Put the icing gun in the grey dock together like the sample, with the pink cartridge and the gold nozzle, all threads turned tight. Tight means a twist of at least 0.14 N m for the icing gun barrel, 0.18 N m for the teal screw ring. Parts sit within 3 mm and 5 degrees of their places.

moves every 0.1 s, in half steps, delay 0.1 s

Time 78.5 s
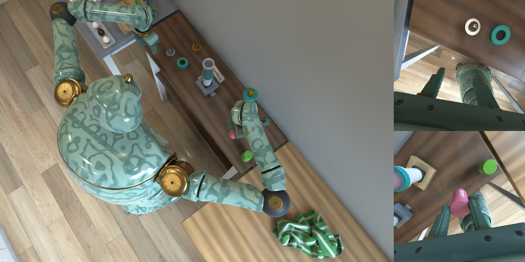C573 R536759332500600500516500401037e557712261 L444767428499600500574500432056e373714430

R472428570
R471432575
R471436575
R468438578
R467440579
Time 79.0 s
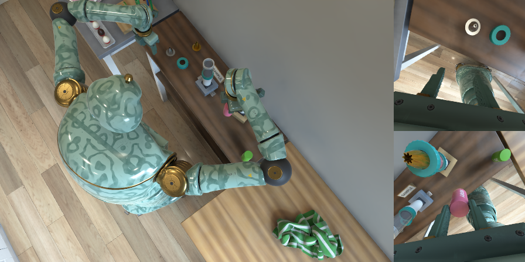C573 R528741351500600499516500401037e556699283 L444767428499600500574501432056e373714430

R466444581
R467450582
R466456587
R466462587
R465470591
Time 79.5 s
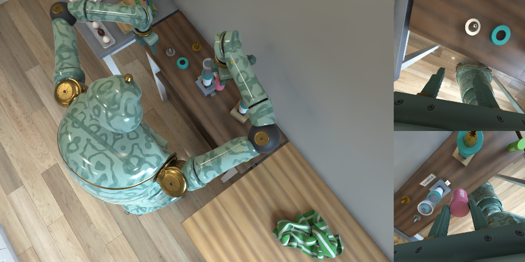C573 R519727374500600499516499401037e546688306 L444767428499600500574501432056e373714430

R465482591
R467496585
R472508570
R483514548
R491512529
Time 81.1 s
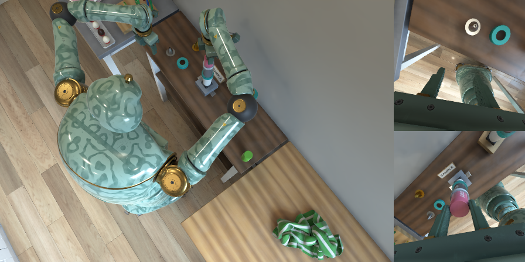C573 R510739398500600500516500401037e533693330 L444767428500600500574500432056e372714430

R500526497
R498510499
hold
hold
hold
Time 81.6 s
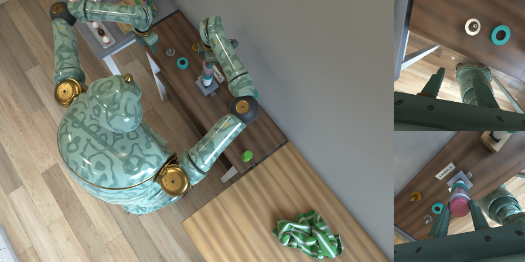C573 R510746398500600500516500401037e535697330 L444767428500600500574500432056e372714430

R498498499500500500513
hold
hold
hold
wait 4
R501484496 L512502505
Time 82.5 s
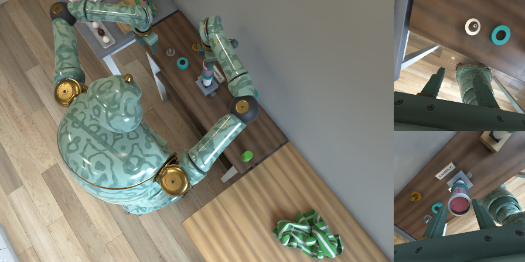C573 R510746398500600500516500401050e535697330 L444767428500600500574500432056e373714430

R502468488 L529508512500502500500
R505456460 L554514520
R508454428 L575516529500504500500
R510460404 L588518535
R512470393 L594518537501504498500
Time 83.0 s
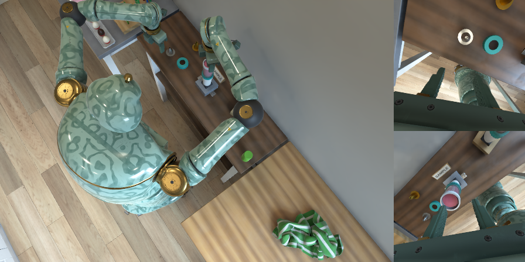C573 R511738390500600500516500401050e538692323 L455770433499600500572500431056e383715431

R512478390 L594520537501504498500
R510484388 L594520537501504498500
R510488388 L593520539501504498500
R512490387 L593524539501504498500
R513492388 L587530537501504498500
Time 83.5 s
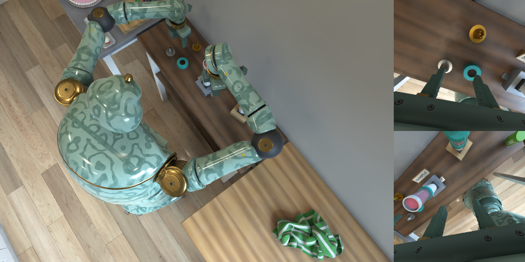C573 R514733362500600501516501401050e550690299 L480775443499600499570500428056e410720428

R512494387 L578534532504504498500
R511496391 L553532521504504498500
R509498400 L528528510
R505498423 L509516505
R502498452
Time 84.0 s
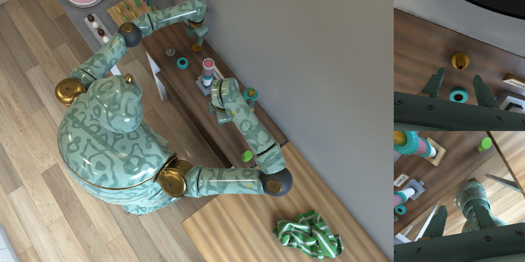C573 R518732333500600501516501401050e554695273 L497783450499600500568500426056e433727417

R501500477
hold
R500500497
L500498500
hold
hold
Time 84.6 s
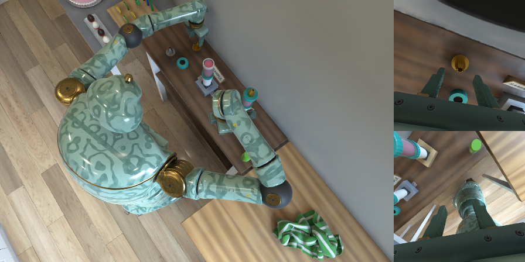C573 R518732327500600500516500401050e554697267 L497784451500600500568500426056e433727417

L503516503
L506534505
L506542502
L503540500
L498540499
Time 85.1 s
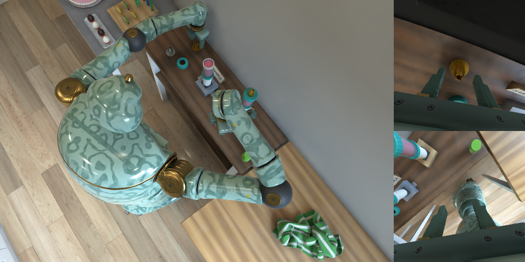C573 R519732327500600500516500401050e554696267 L498791451500600500568500426056e436731414

L498538499
L500524500
L500512500500500500466
L499504502
L498502499
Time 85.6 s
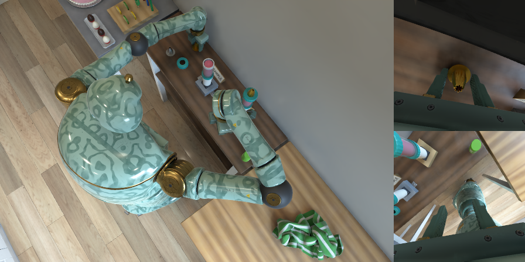C573 R518732327500600500516500401050e554696267 L498798451500600500568500426030e438735413

hold
hold
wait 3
L500490500
L500476500
L500450500
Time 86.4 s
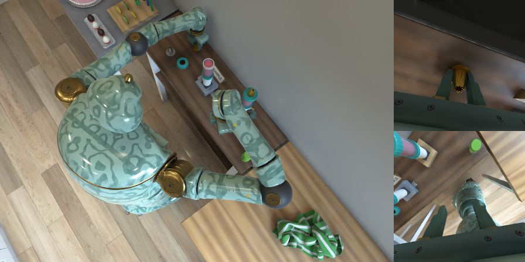C573 R518732327500600500516500401050e554697267 L498798451500600500568500426026e437735413

L498428496
L501412483
L506406468e483444514
L510404454
L510408445
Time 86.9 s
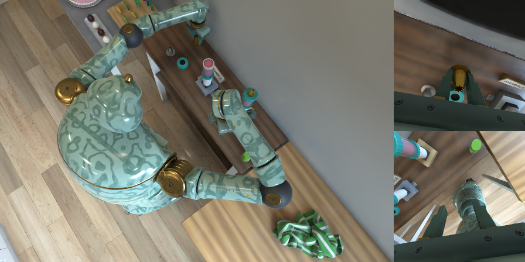C573 R518732327500600500516500401050e554697267 L499781449500600501568500426026e433725417

L512412439
L513416435
L514420431
L515422426
L516428425
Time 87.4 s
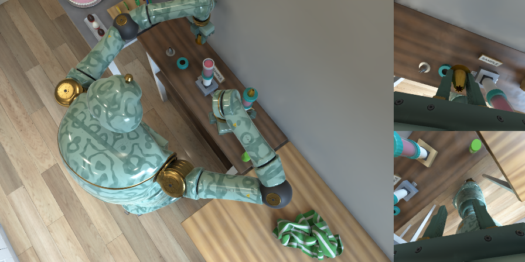C573 R518732327500600500516500401050e554697267 L502756432500600501568501426026e433711416

L516430419
L517440415
L518452410498500499500
L517476415
L515496424
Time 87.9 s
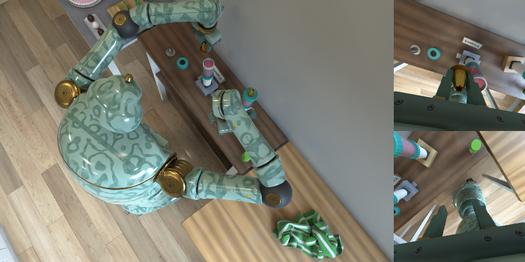C573 R518732327500600500516500401050e554697267 L507739410500600501568501426026e436699408

L511508447
L505512470
L502508486
hold
hold
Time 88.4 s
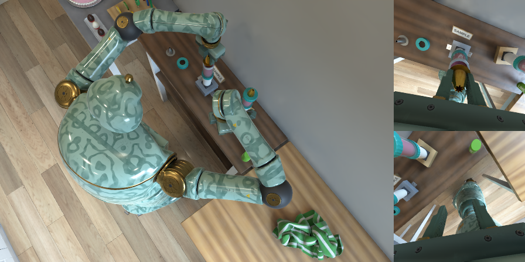C573 R518732327500600500516500401050e554697267 L510740398500600500568500426026e439698405

hold
L499510504
L498520506
L499520504
L500512500
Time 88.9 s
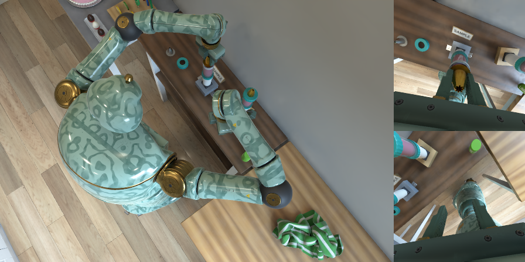C573 R518732327500600500516500401050e554697267 L510743399500600500568500426026e439699406

L498508499
L498508499
hold
hold
hold
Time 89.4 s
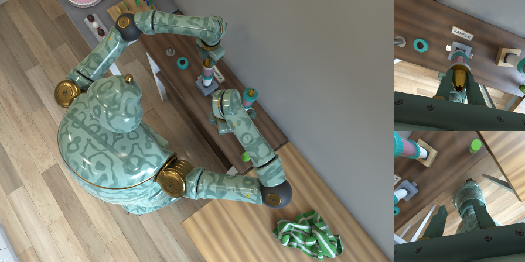C573 R518732327500600500516500401050e554697267 L510745399500600500568500426026e439701407

hold
hold
L498498499
hold
hold
hold
L498498499500500500518
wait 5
L500484500500498500500
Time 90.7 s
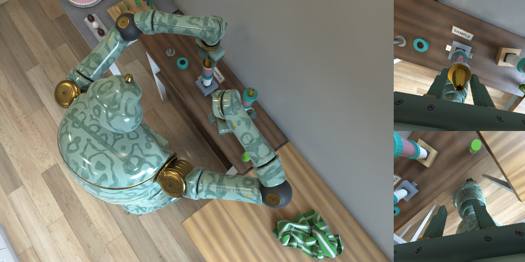C573 R518732327500600500516500401050e554697267 L510745399500600500568500426044e439700407

L499464502500494500500
L495436503500488500500
L488418508500482500538
L467426530500478500500
L444454554500478500500
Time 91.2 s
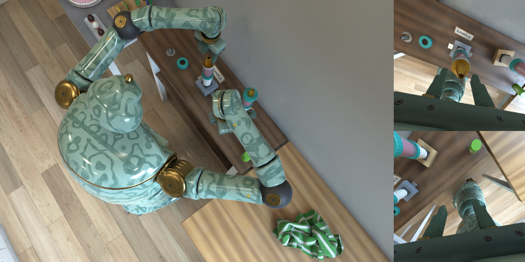C573 R518732327500600500516500401050e554697267 L509735399500600500572500431046e438693404

L431496570500478500500
L429532571500478500500
L437562562500478500500
L446576551502478501500
L453588544500478503500
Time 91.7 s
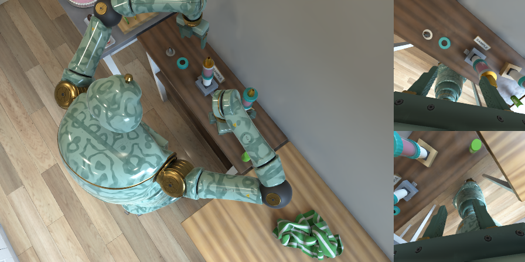C573 R518732327500600500516500401050e554697267 L492734416501600500586499449082e421692416

L461592537499480502500
L466600531500478500500
L472602524500478500500
L479604519500478500500
L486604514500478500500
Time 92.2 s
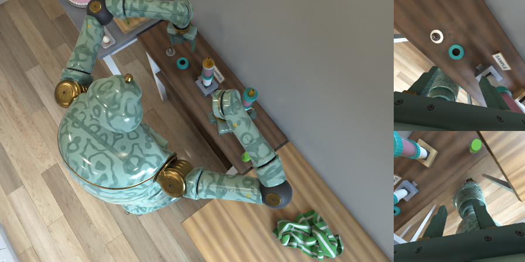C573 R518732327500600500516500401050e554697267 L482760425500600500595500468082e410706426

L489602509501480498500
L492596506501482498500
L493574502500486500500
L497546500500490500500
L501520498
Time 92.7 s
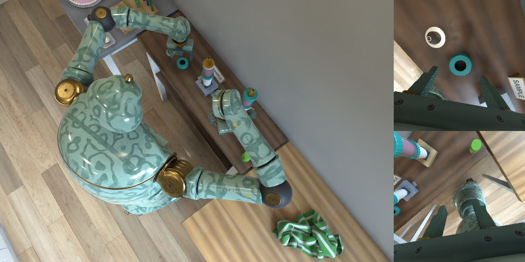C573 R518732327500600500516500401050e554697267 L479786428499600500599501485082e408719429

hold
hold
hold
L502516501
L503534503
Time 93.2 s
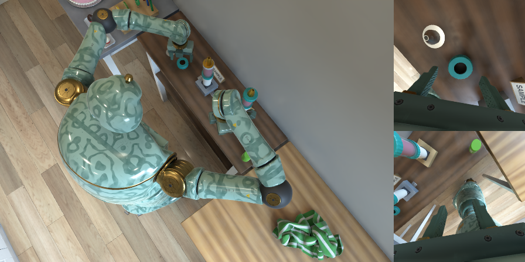C573 R518732327500600500516500401050e554697267 L480789428500600500599500487082e409721429

L502546501
L500546503
L498532499
L498514499500500500472
L500504500
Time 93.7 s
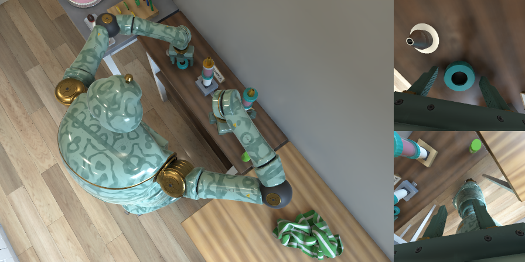C573 R518732327500600500516500401050e554697267 L480800428500600500599500487081e410727429

L500502500
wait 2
L500490500501498498496
L500476500
L498450499500496500500
L498428499499496502500
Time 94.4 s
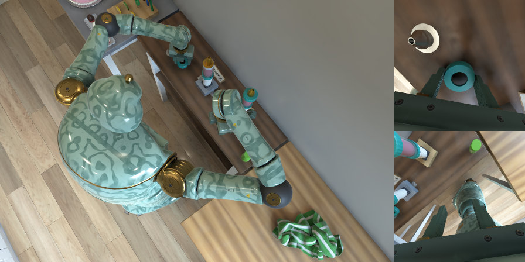C573 R518732327500600500516500401050e554697267 L480798429500600500599500488057e410726429

L503410497500494500500
L506402492500492500500
L512396486500492500500
L515398482499492502500
L522398477500492500500
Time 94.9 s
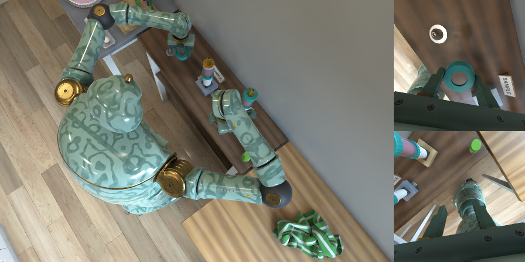C573 R518732327500600500516500401050e554697267 L481775427500600500600500494057e409712428

L526402472500492500500
L530406468500492500500
L534410463500492500500
L540412458500492500500
L544418454500492500500
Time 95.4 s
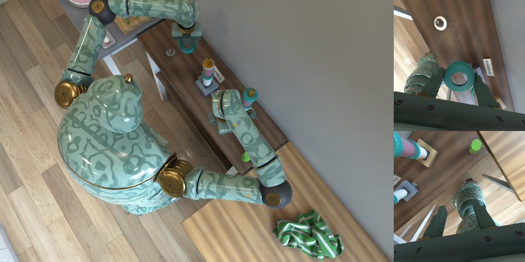C573 R518732327500600500516500401050e554697267 L489749419500600500600500501057e417696420

L548424449500492500500
L552430445500494500500
L560444438500494500500
L561468437501492498500e565500442
L546510452501492498500e546518471
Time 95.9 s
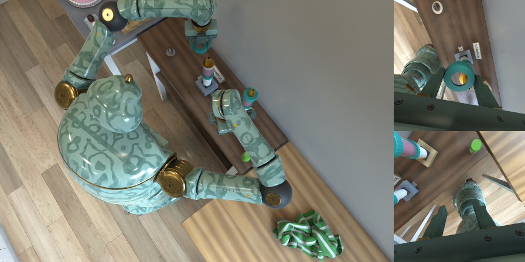C573 R518732327500600500516500401050e554697267 L503729406499600500600501508057e432686404

L526546472498494499500
L509548489498496499500
L501534496
L498514499
hold
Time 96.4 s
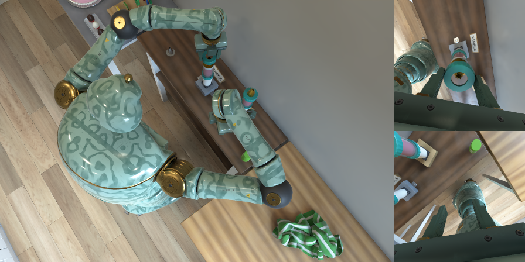C573 R518732327500600500516500401050e554696267 L510737398500600500599500513057e438691402

hold
hold
L500508500
L500520500
L499526502
L499528502
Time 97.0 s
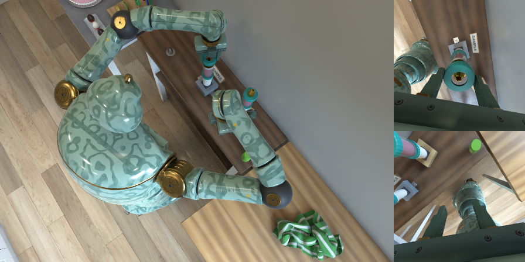C573 R518732327500600500516500401050e554696267 L510739398500600500599500513057e438692403

L498524499
L500518497
L500514497
L498512499
hold
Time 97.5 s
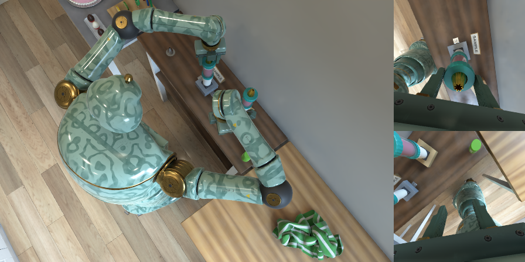C573 R518732327500600500516500401050e554696267 L510745399500600500599500513057e438695405

hold
hold
L498502499500546500500
L498504499500592500500
L499506502500610500500
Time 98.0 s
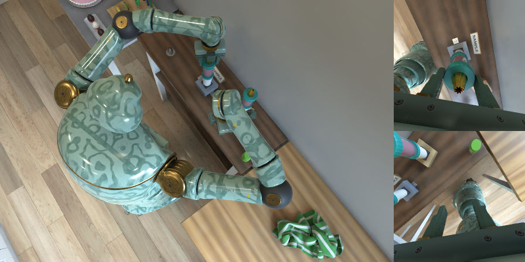C573 R518732327500600500516500401050e554696267 L510746398500600500600500500057e438696406

L499504502500612500500
L497506500500610500500
L499506502500612500500
L499506502500612500500
L500506500502612501500
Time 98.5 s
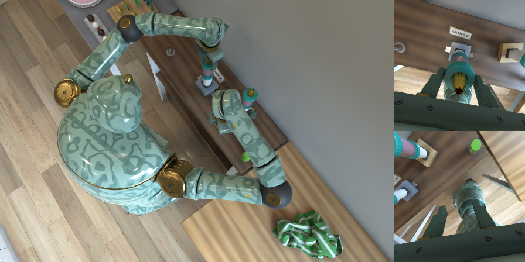C573 R518732327500600500516500401050e554696267 L509747399500600500560500420057e439705409

L498506499502612501500e513544500
L499506502502612501500
L499506502500612500500
L499506502500612500500
L500506500502612501500e505514497
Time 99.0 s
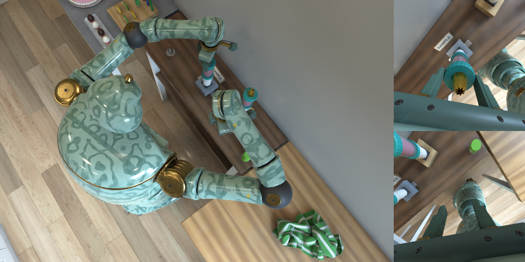C573 R518732327500600500516500401050e554697267 L510747399500600500452500412057e442715409

L500506500502612501500e500500500
L499506502500612500500e502500501
L499506502500612500500e499502502
L499506502500610500500e499502502
L500506500502612501500e500502500
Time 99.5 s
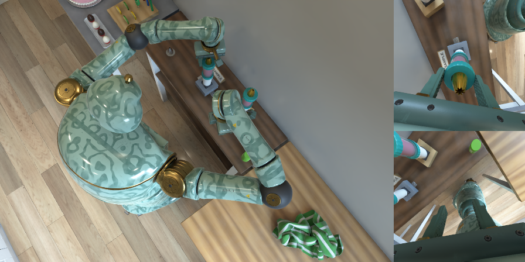C573 R518731327500600500516500401050e554696267 L510747399500600500400500497057e442716409

L500506500502612501500e504504498
L500506500500612500500e500508500
L499506502500612500500e499506502
L499506502500612500500e499504502
L500506500500612500500e499502502
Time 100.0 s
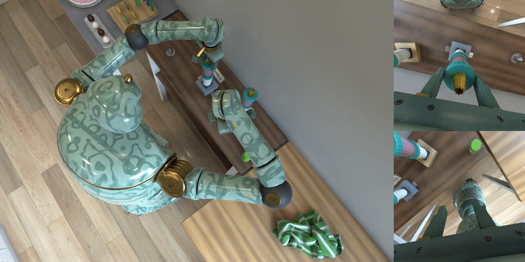C573 R518732327500600500516500401050e554696267 L510747399500600500447500585057e442717408

L500506500502612501500e500502500
L500506500500612500500e500504500
L500506500500604500500
L500504500500564500500
L500504500500524500500
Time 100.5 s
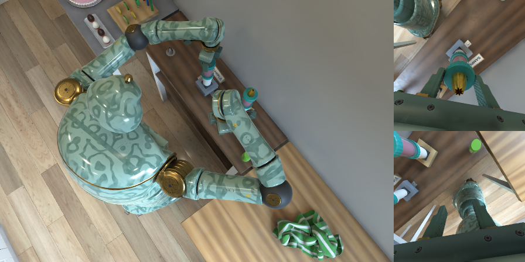C573 R518731327500600500516500401050e554696267 L510747399500600500545500589057e443718408

hold
hold
L498504499500454500513
L500504500500408500500
L500502500500388500500
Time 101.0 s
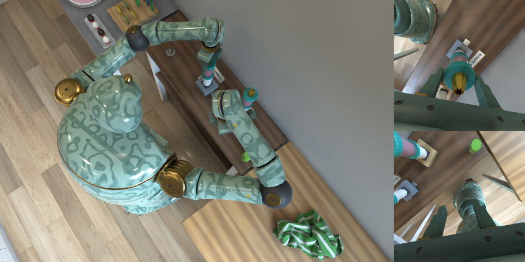C573 R518732327500600500516500401050e554696267 L510747399500600500552500586059e442718408

L498498499500386500500
L498498499500390500500
L500498500500390500500
L499498502500388500500
L497498500500388500500e491460495
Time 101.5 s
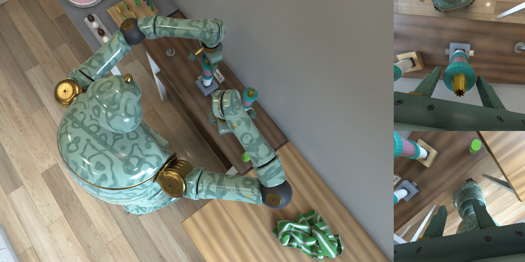C573 R518732327500600500516500401050e554696267 L510748399500600500446500584070e440708409

L498498499500388500500
L498498499500390500500
L500500500500390500500
L500498500500390500500e499462483
L498498499500388500500
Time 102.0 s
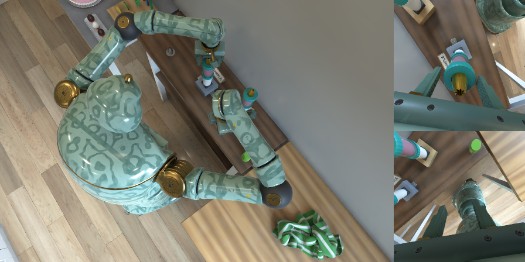C573 R518732327500600500516500401050e554696267 L510748399500600500400500496070e438699407

L498498499501388498500e495482493
L498498499500390500500e500500500
L500498500500390500500e502506501
L500500500500388500500e500502500
L498500499500390500500e496502502
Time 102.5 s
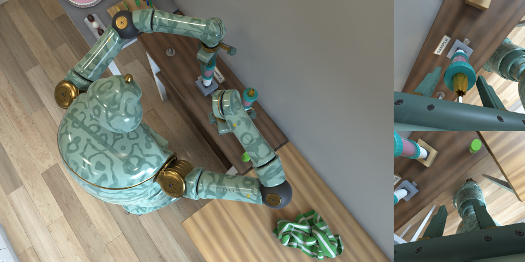C573 R518732327500600500516500401050e554696267 L510748399500600500453500412070e438695405

L498500499498388499500e499500502
L500498500500388500500e500502500
L500498500500390500500e501500498
L498498499500388500500e497494497
L498500499500386500500e501498498
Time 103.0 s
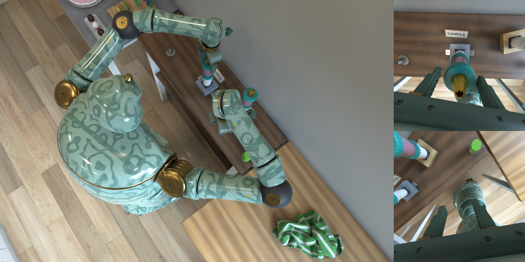C573 R518731327500600500516500401050e554696267 L510748399500600500542500409070e438695405

L498498499500388500500e499502502
L498500499500390500500e497500500
L500500500501396498500e498496499
L500498500501434498500
L498498499500482500482
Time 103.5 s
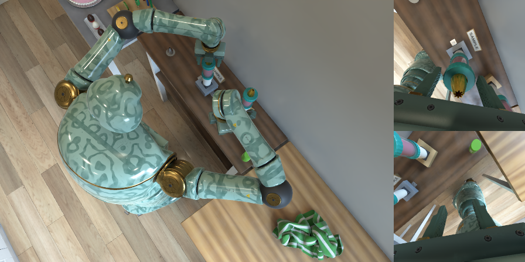C573 R518732327500600500516500401050e554696267 L510748399500600500600500498070e438694404

L498500499500542500500
L498500499500588500500
L500500500500608500500
L500500500500614500500
L498500499499614502500
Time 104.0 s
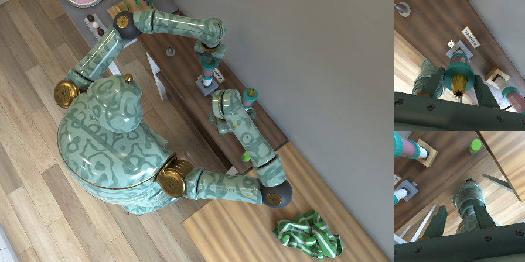C573 R518732327500600500516500401050e554696267 L510748399500600501590500457057e438698406

L498500499499612502500
L498500499500610500500
L498500499500610500500
L498500499500612500500
L498500499500612500500
